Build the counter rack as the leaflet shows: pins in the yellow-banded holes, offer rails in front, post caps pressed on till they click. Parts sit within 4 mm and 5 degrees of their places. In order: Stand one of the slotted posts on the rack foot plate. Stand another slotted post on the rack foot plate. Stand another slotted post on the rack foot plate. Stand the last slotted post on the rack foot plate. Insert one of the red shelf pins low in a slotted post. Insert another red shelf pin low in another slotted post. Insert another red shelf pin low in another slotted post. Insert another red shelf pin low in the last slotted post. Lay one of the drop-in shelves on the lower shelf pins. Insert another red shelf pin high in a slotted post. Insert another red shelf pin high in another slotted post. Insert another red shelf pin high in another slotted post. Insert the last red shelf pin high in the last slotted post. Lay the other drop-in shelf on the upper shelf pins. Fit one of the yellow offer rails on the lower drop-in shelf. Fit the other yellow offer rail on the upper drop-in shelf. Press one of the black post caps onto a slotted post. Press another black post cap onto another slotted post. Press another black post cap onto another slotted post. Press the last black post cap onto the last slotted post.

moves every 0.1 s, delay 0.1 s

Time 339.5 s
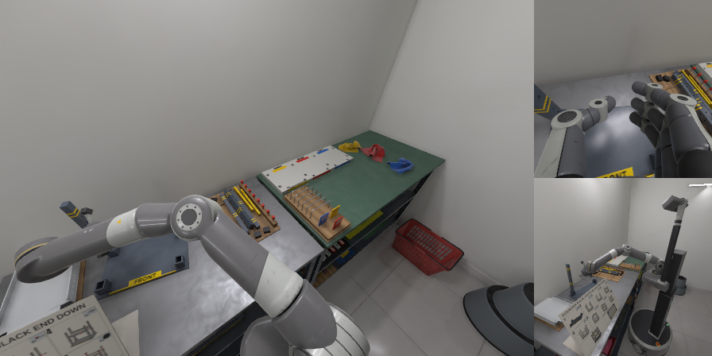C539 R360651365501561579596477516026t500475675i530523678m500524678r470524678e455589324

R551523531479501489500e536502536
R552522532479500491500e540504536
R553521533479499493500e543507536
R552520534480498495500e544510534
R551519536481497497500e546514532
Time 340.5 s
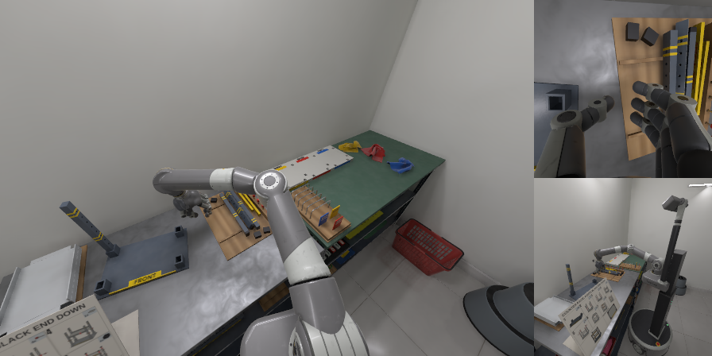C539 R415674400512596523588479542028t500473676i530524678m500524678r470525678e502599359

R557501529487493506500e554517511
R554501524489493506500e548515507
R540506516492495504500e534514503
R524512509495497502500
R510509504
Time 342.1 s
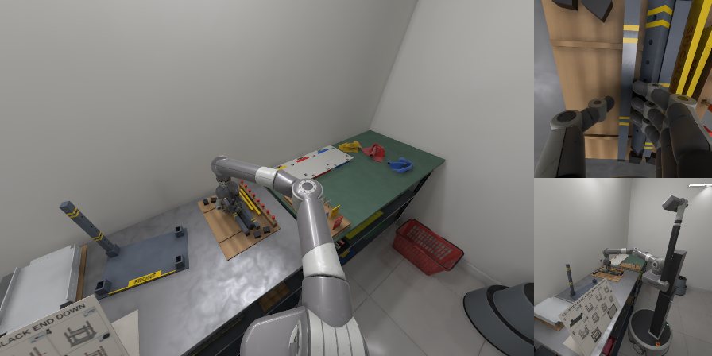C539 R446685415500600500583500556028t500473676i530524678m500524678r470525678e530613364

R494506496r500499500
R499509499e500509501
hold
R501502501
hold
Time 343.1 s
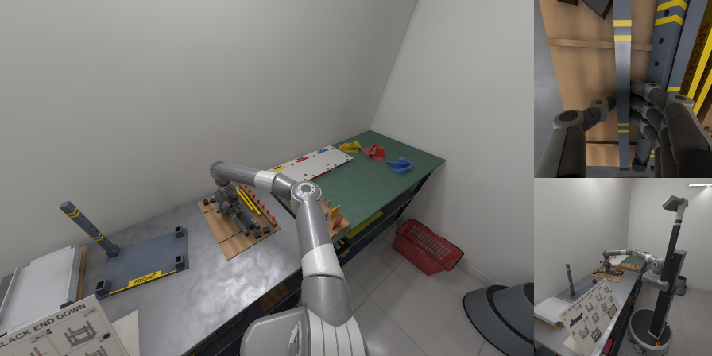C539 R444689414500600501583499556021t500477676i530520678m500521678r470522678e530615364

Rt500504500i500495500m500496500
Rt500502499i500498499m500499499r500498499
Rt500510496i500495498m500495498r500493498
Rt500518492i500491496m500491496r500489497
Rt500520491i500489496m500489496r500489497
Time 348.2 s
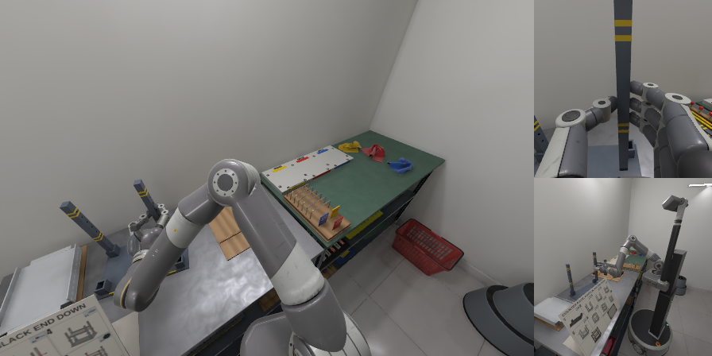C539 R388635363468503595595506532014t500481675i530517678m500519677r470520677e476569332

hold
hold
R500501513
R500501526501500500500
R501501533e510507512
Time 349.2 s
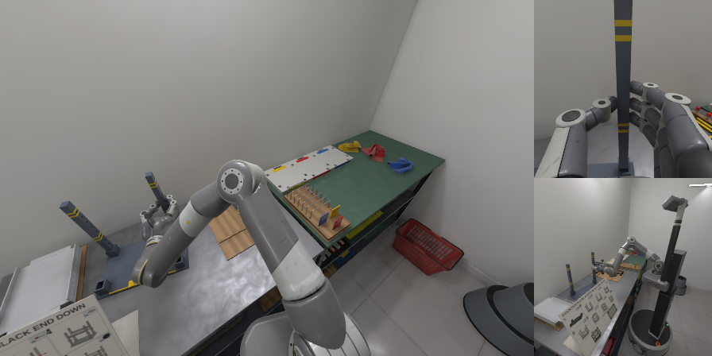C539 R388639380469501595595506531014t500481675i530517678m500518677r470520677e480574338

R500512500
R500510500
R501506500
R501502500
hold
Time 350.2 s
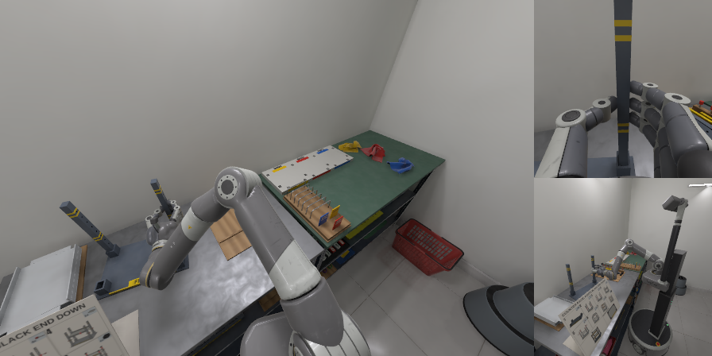C539 R388649381469501595595506531014t500481675i530516678m500518677r470520677e477580340

R501507499
hold
R500501500
hold
Rt500514495i500491496m500492498r500492497
Rt500505498i500497499m500497499r500497499
Rt500499500i500501500m500501500r500501500
Rt500498500i500502500m500502500r500502500
Rt500497500i500503500m500503500r500503500
R500501500t500496500i500504500m500504500r500504500
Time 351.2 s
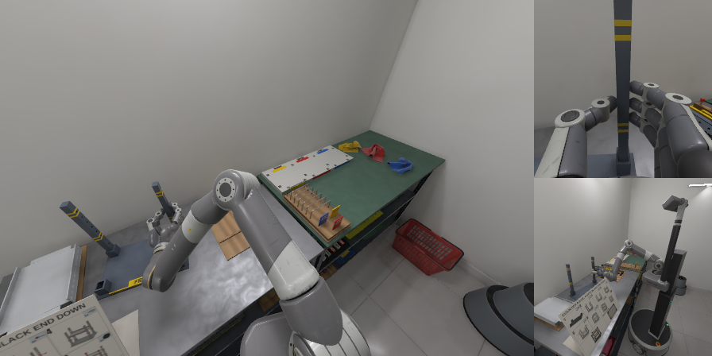C539 R388652381468501595595506531018t500479675i530518678m500520678r470522677e475582340

Rt500495500i500507500m500504500r500505500
Rr500502500
Rm500502500
Rr500499501
Rr500500501
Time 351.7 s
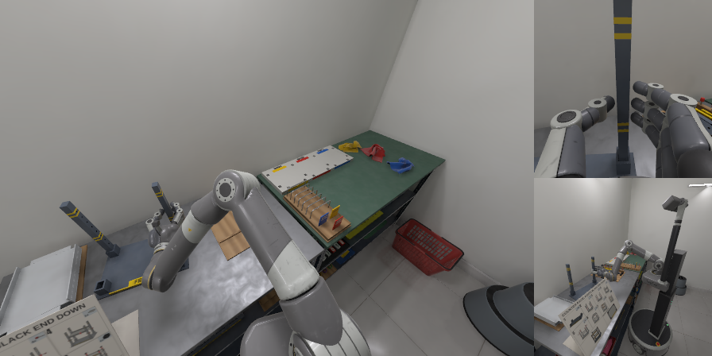C539 R388652381469501595595506531028t500473675i530525678m500524678r470526677e475582340

Rm500501500
R501500499t500499500
R503500492
R505499485e498501499
R506499483
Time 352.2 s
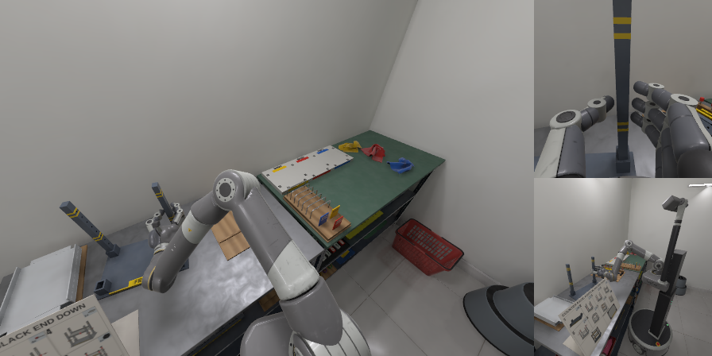C539 R388652379468501595595506531030t500473675i530526678m500526678r470526678e475582340

R506500485
R503500491
hold
hold
hold
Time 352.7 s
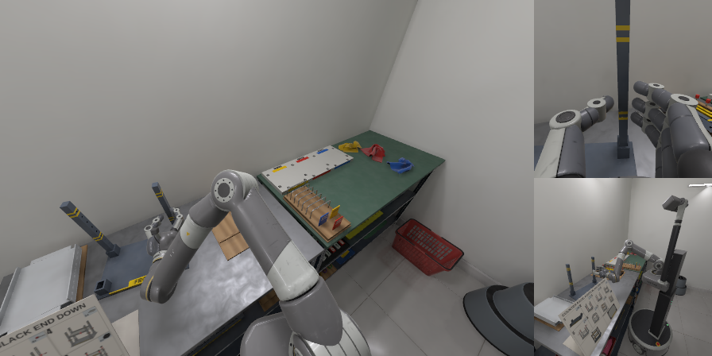C539 R390652373468501595595506532030t500472675i530526678m500526678r470526678e474582339

hold
R507501495500498499500t500498500i500502500m500502500r500502500
R514502493498495497500
R519503502497491495500
R521505513495488494500
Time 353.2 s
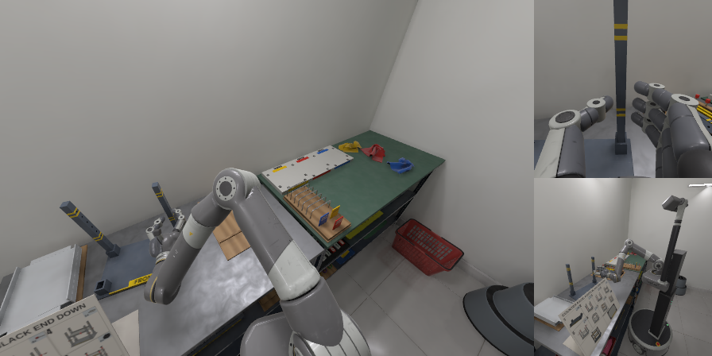C539 R393653371465503594594504535032t500471675i530527678m500527678r470527678e477579340

R524507519494488493500
R526507519494489493500
R529508519493490492500e544474501
R532509520492492492500
R533509520491493492500
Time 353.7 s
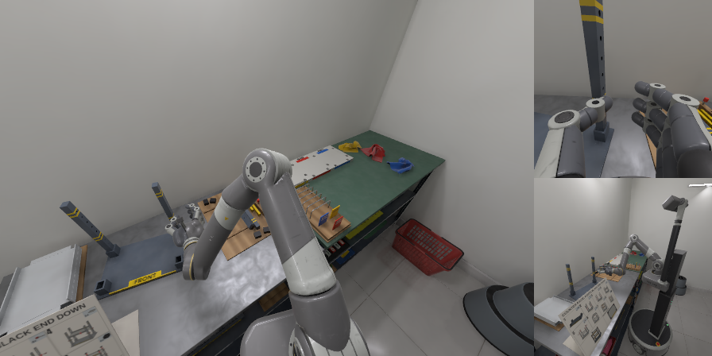C539 R406657380448517584585497553034t500470675i530528678m500528678r470528678e498567342

R532509519491493492500
R530509517490494493500
R527510517489495493500
R525510516489495493500
R523510515489495493500
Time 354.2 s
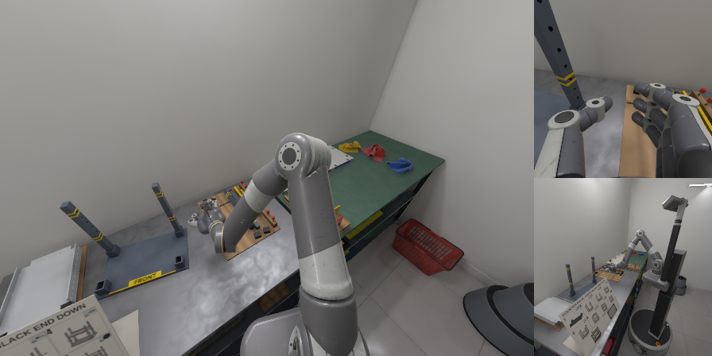C539 R422663390443538573578496563034t500470675i530528678m500528678r470528678e517555337

R523510515489495493500
R522510515489495493500
R521510514488496493500
R519509514488497492500
R517508514488497492500
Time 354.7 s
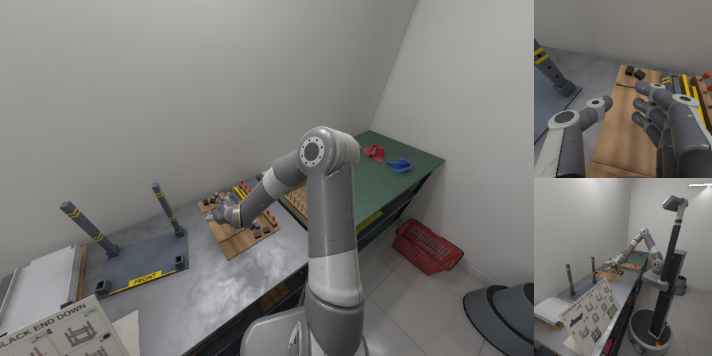C539 R435669397444559558572500570034t500470675i530528678m500528678r470528678e528550332

R516507514488498492500
R515505514488500491500
R512503513488501490500
R510501512487502489500
R509500512488502489500
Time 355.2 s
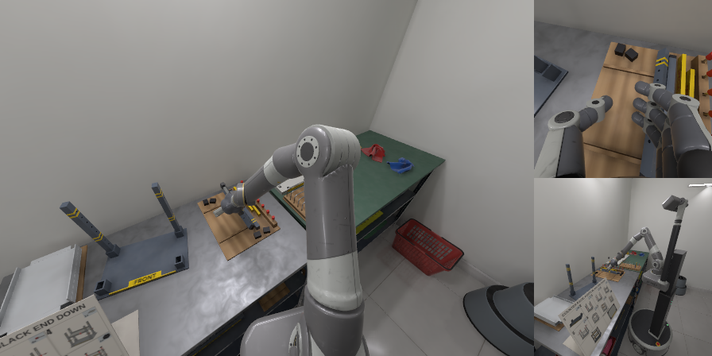C539 R443673405454579541571505571034t500470675i530528678m500528678r470528678e523547329

R507498513488503489500
R506498512488504488500
R504497511489505488500
R504497511489505488500
R504498512489505488500
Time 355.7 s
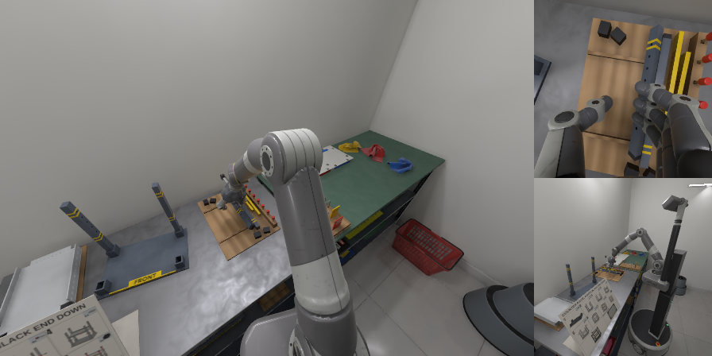C539 R448673411473593523576506565034t500470675i530528678m500528678r470528678e505548327

R503500512490505488500
R503502510490505488500
R503504509490504489500
R502509508493503491500
R501511505495502494500
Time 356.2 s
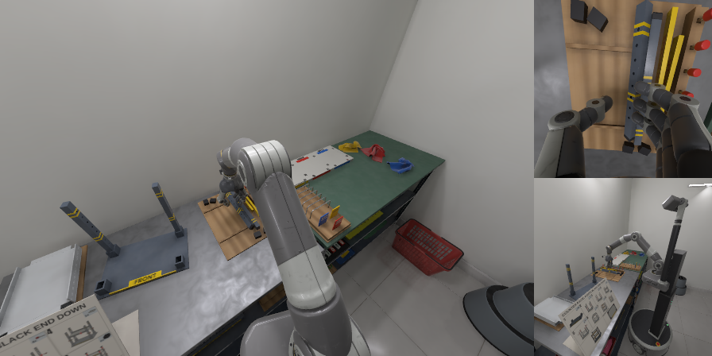C539 R451673416495600505582501557034t500470675i530528678m500528678r470528678e493559334

R501507502
hold
hold
hold
hold
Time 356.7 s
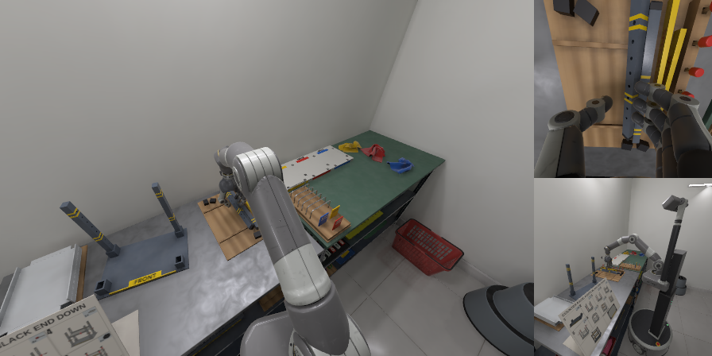C539 R451676418500600501583500556034t500470675i530528678m500528678r470528678e489564337

hold
R500508499
R500516498
R499519498
R499515499
R500512499
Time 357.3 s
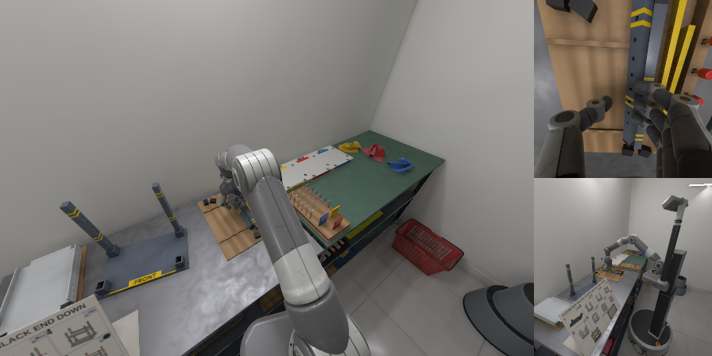C539 R451681417500600501583500556034t500470675i530528678m500528678r470528678e489566338

R500509499
R497504497
R493501494499501500500
R490501492
R489502491m500498500r500497499
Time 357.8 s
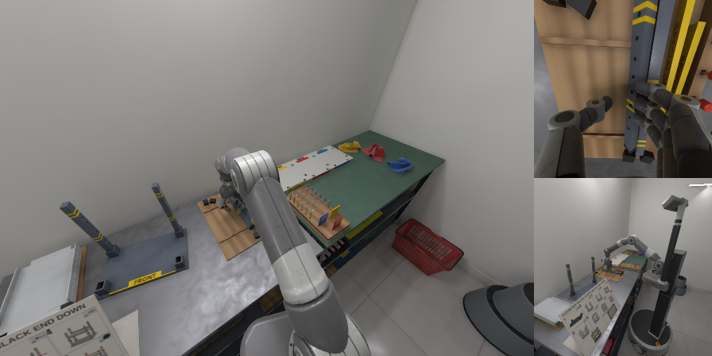C539 R450684417500600501583499555035t500470675i530529678m500529678r470530679e487568338

R489504491i500498499r500496499
R490504493i500499500
R490504493r500498500
R491503494
R492501494r500501500
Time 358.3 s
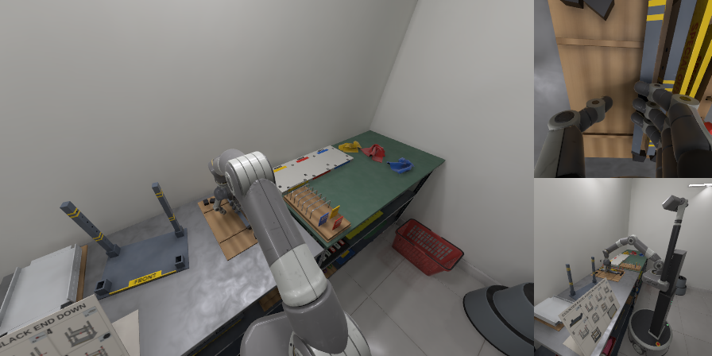C539 R444685412501600500583499555033t500470675i530527678m500527678r470526677e485567336

R492498494
R493491495i500501500
R497485498m500501500
R508486506
R518491513
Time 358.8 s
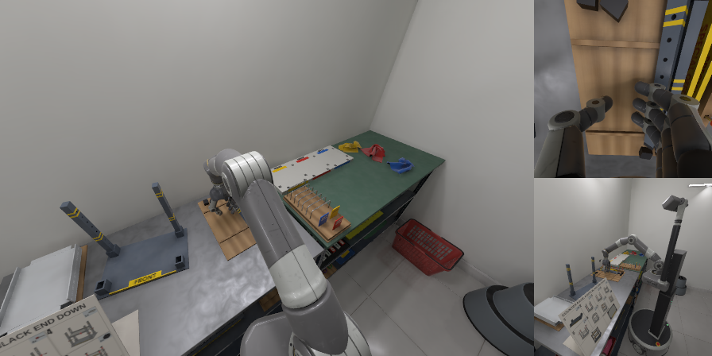C539 R441682410500600500583500555033t500470675i530527678m500527678r470527677e484566334

R521495516
R518496514
R511497508
R504499502
hold
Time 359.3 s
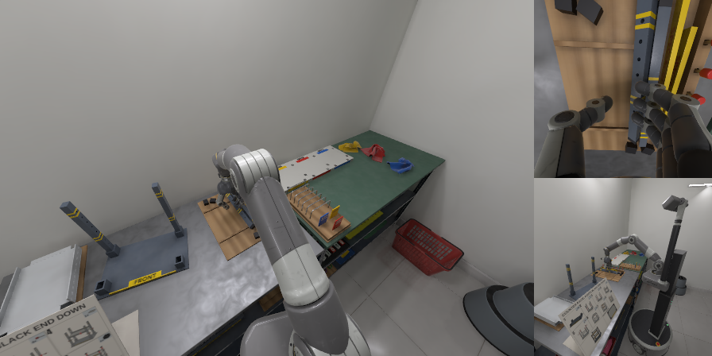C539 R449678416500600500583500555034t500470675i530528678m500528678r470527677e488566337

hold
R505505503500499500500
R509511505500498500500
R509513505
R505512502501499500500
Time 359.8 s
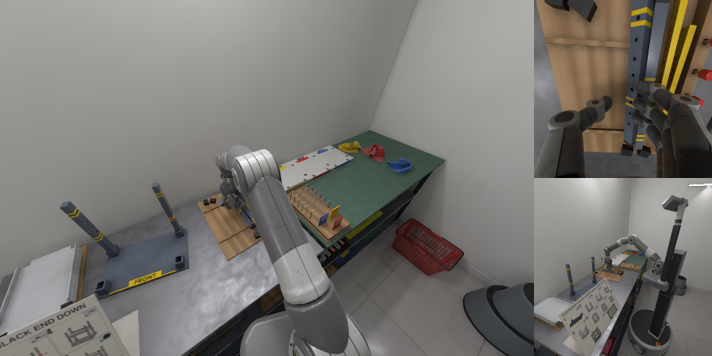C539 R452682418500600500583500556034t500470675i530528678m500528678r470527677e488567338

R502509500
R500507500
R500504500
hold
Rr500501501
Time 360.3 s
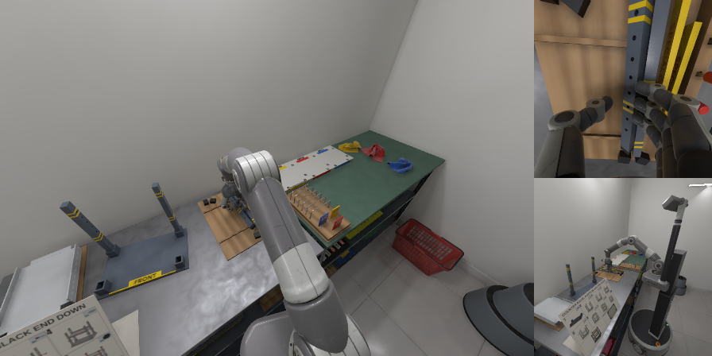C539 R453685418500600501582499557034t500470675i530528678m500528678r470527677e488568339

hold
hold
hold
R500501500
R499501500r500499500
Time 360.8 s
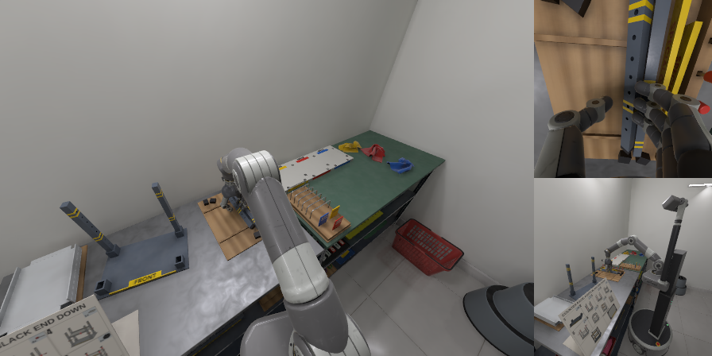C539 R453685418500600501582499557034t500470675i530528678m500528678r470528678e488568339

hold
hold
hold
R500501499499500500500
R498502498
R497501498
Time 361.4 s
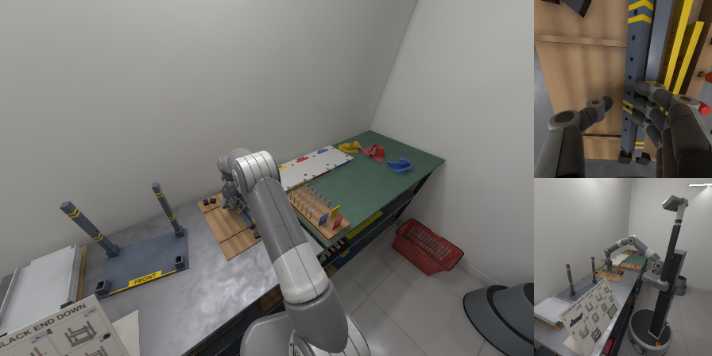C539 R452686418500600500582500557034t500470675i530528678m500528678r470528678e488569339

R496500497i500499500
R495500496m500499500
R494499496r500498499
R493500495i500497500m500498500
R492501495m500497500
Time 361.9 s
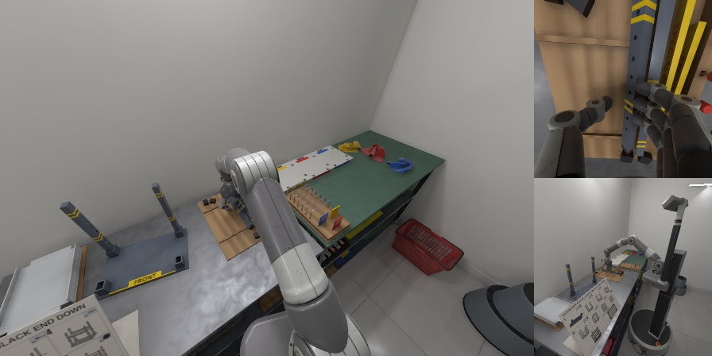C539 R451685417501600500582499557036t500470675i530530678m500529678r470529679e487568339

R492502494499500501500i500496499r500497499
R492503495m500496499
R495504496i500496499r500499500
hold
Rr500501500
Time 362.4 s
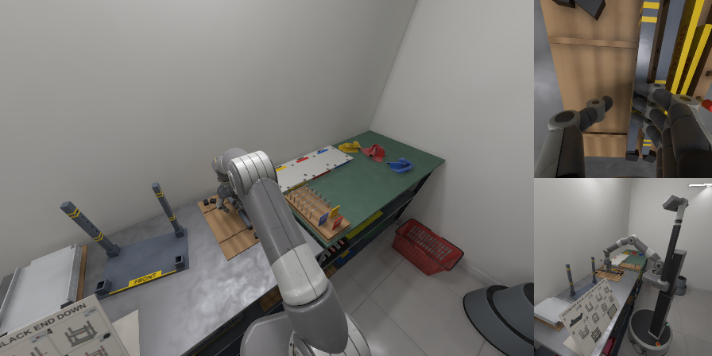C539 R448684415501600501582499557033t500470675i530527677m500527677r470527677e486567337

Ri500499501r500501501
R499504499m500499501
R496503497i500500501
R492503494m500500501r500501501
R490504493
R491505493m500501500e500502500
R493504495i500501500r500502501e500501500
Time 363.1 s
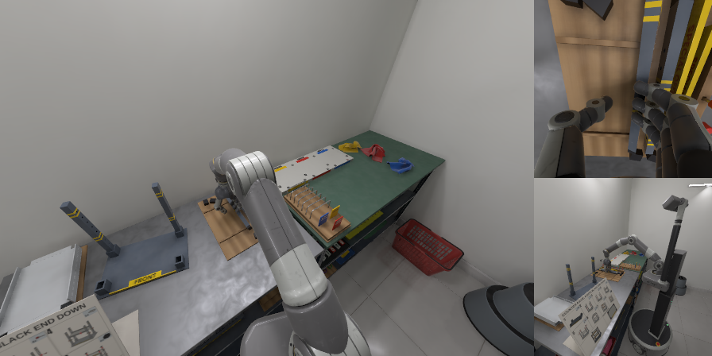C539 R445684413500600500582500557032t500470675i530526678m500526678r470526678e485567337

R493502495i500502500m500502500e498500499
R492501495
R492498495
R495490497r500500499
R499484499
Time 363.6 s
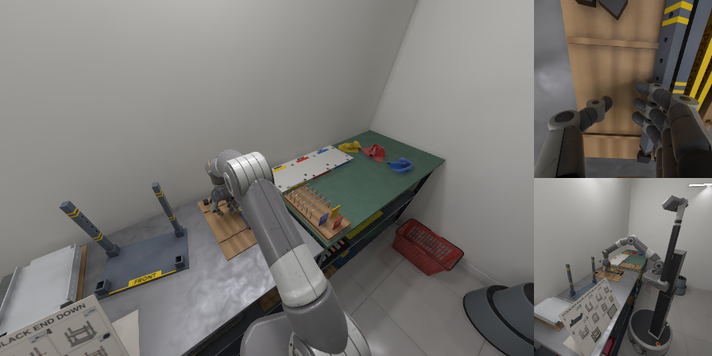C539 R441685410500600500582500557034t500470675i530528678m500527678r470528679e484567336

R509486506500501500500
R519492513
R522495516
R520495514
R511497508
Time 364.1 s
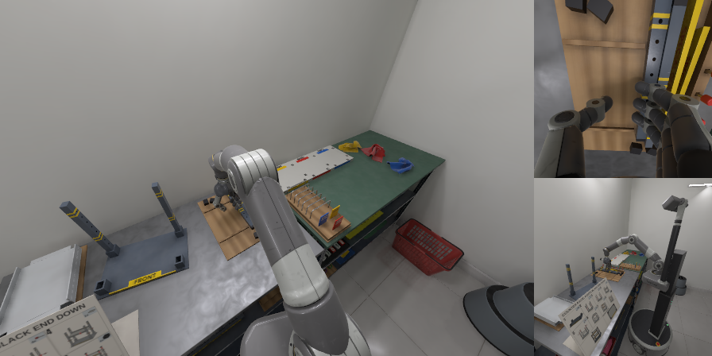C539 R447679414500600500583500556034t500470675i530528678m500528678r470528678e487565336

hold
hold
hold
R502495498500495500500t500498501i500502500m500502500r500502501
R504491496500489500500
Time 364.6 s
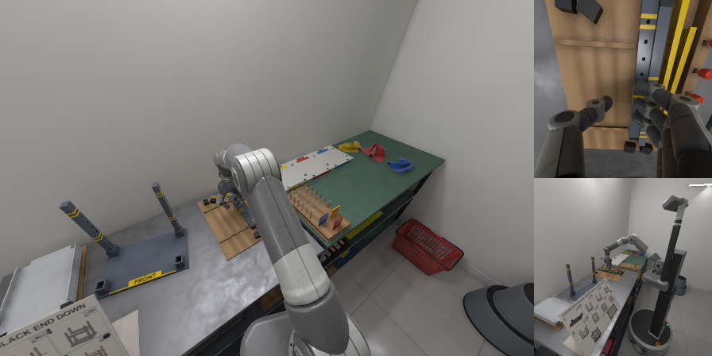C539 R450678416500600500583500556034t500470675i530528678m500528678r470528678e489565337

R507492493500483500500t500498500r500501500
R509497491500478500500
R509501491500475500500
R510503490500474500500
R509503490500474500500
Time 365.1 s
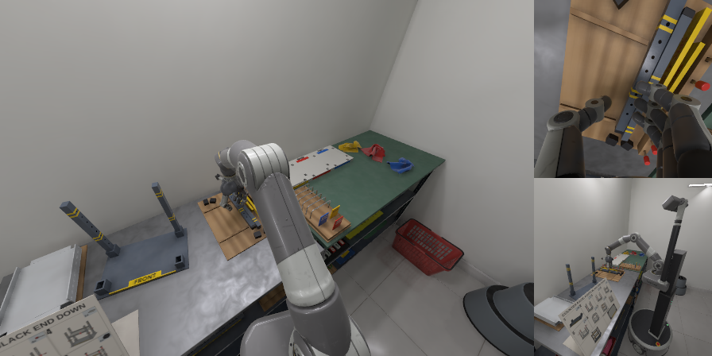C539 R453675413500600500559500581038t500468676i530530678m500529678r470529678e493560335

R509503490500474500500
R510503490499475499500
R509502490499475500500
R509502490500475500500
R510502491500474500500
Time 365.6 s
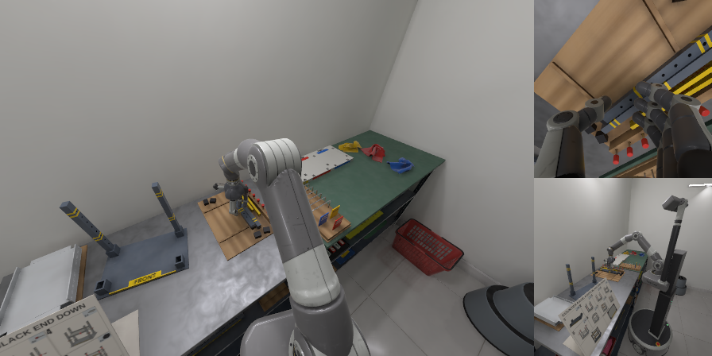C539 R458677407500600500513500599038t500468676i530530678m500529678r470529678e500556334

R509501491500474500500
R509501490499475499500
R509501490499475499500
R509501491500475500500
R509500490500475500500
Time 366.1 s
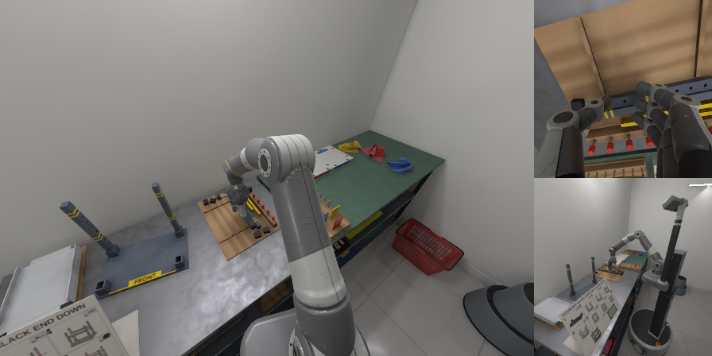C539 R463678402501600500464500593038t500468676i530530678m500529678r470529678e506553333

R510500490500474500500
R509500490499474500500e516496499
R510500490499475500500
R510500490499475500500
R509500490500475500500
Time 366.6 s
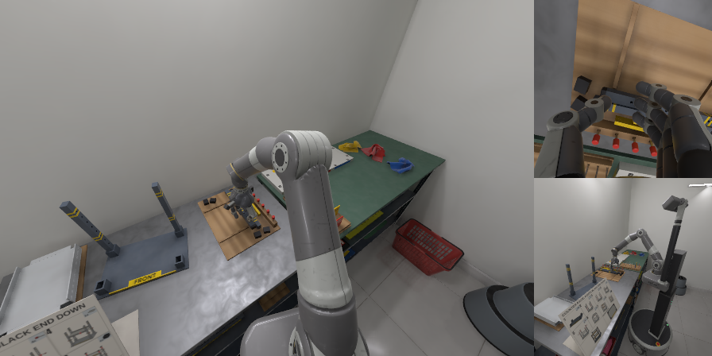C539 R469678396501600500424500564038t500468676i530530678m500529678r470529678e513550331

R509499490500475500500
R510499490500474500500
R510499490499474500500
R509499490499475500500
R509498491500475500500
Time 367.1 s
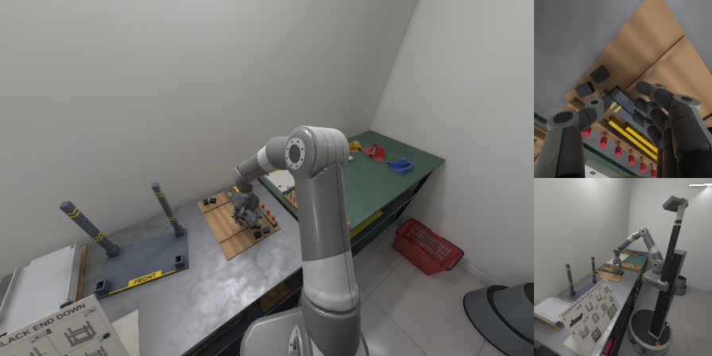C539 R474678391500600500402500520038t500468676i530530678m500529678r470529678e520547329

R509498490500475500500
R509498490499474500500
R509499491499475500500
R509502492500476500500
R508504492500477500500
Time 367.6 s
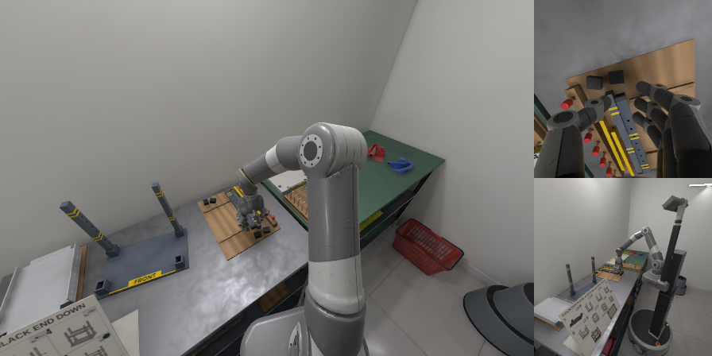C539 R479677385500600500404500471038t500468676i530530678m500529678r470529678e526545326

R506508493500482500500
R504512495500488500500
R502509498
R501502500500499500500
hold
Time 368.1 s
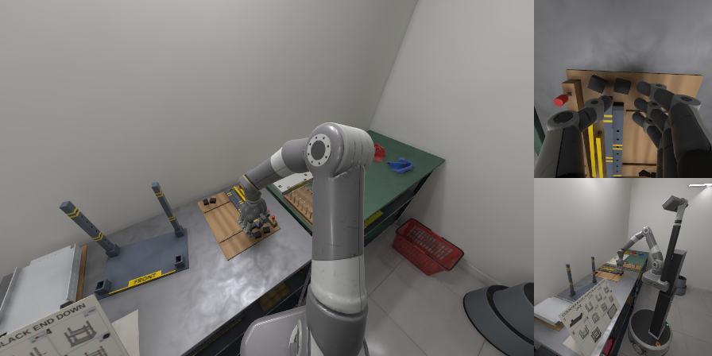C539 R481681382500600500417500445038t500468676i530530678m500529678r470529678e529545327

R500500500
R500502500
R500510501
R501517502
R501519502500499500500
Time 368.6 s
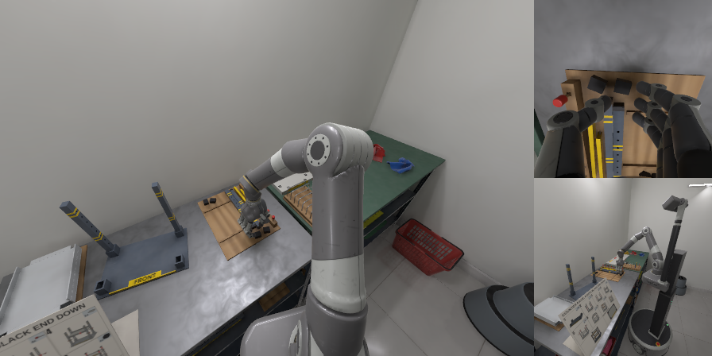C539 R481683383500600500417500445038t500468676i530530678m500529678r470529678e529546328

R499515502
R496508506
R493502511
R491500514
R490500515
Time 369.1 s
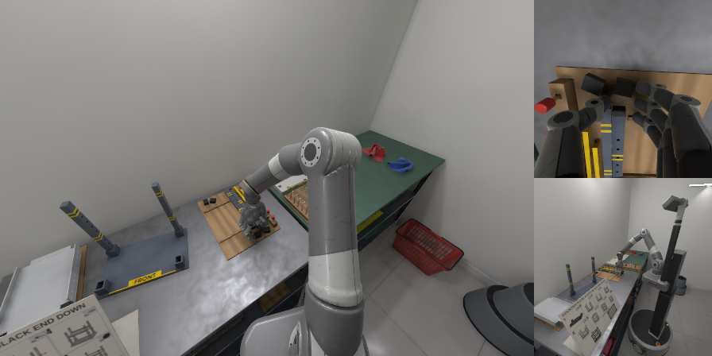C539 R480689386500600500417500444038t500468676i530530678m500529678r470529678e528551334

R490500514
R490500514
R491500514
R492500512
R499500507
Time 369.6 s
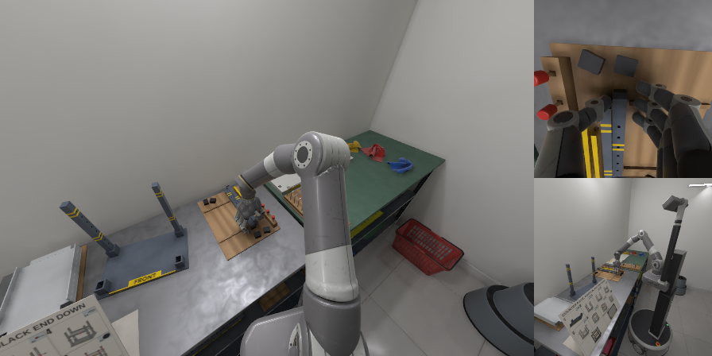C539 R475689393500600500417500444038t500468676i530530678m500529678r470529678e525555338

R507500500t500500501
R507500499
hold
hold
R500500499t500500499
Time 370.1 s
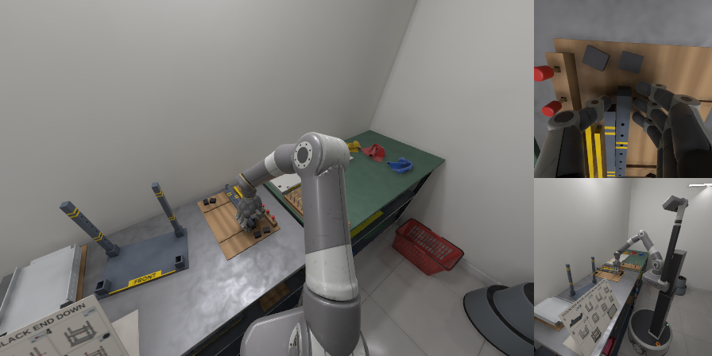C539 R476689395500600500417500444038t500468676i530530678m500529678r470529678e525556339

hold
R500501500500499501500
R500502501499498501500
R500502501499497501500
R500503501499497502500
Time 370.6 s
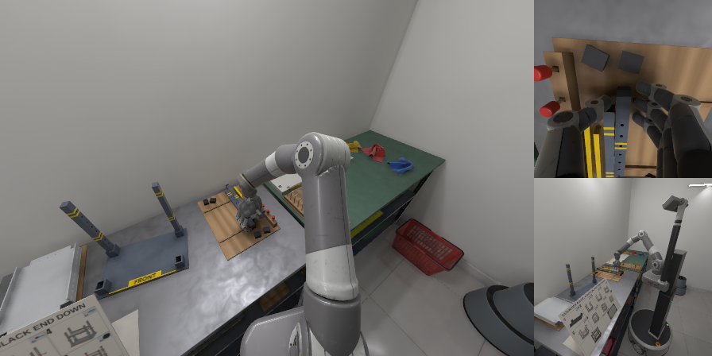C539 R476690395499600500418499443038t500468676i530530678m500530678r470529678e526556339

R500503501499497502500
R500504501499497501500
R500505501499497501500
R500505501499498501500t500503500i500495500m500497501r500496500
Rt500504500i500494500m500497501r500495500
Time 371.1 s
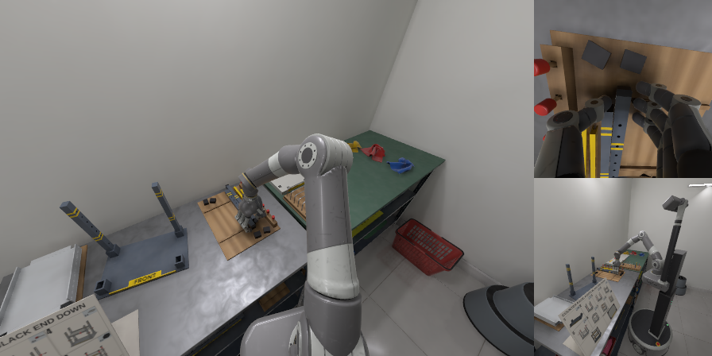C539 R475690396496600498422495438036t500468676i530530678m500528677r470529678e529558341

Rt500504500m500497501r500495500
Rt500504500i500495500m500496501r500495500
Rt500504500i500496500r500496500
Rt500504500
R502505501t500504500m500496500
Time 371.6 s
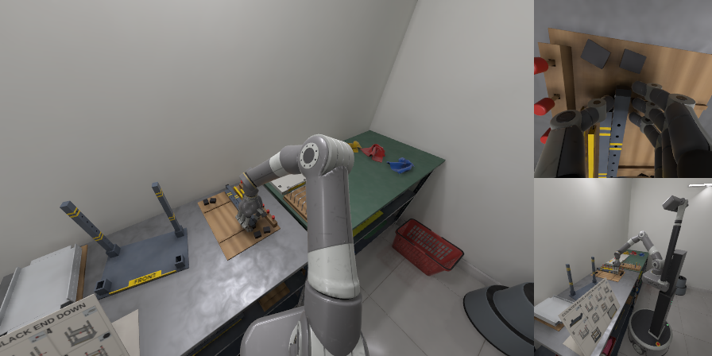C539 R475690395495600497422494437030t500473675i530522678m500526678r470522678e529558341

hold
Rt500499500
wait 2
Rm500500501
Rt500505499i500496499m500498500r500498500
Rt500510497i500494498m500496499r500495498
Rt500514495i500492497m500493498r500493497
Rt500512496r500494498
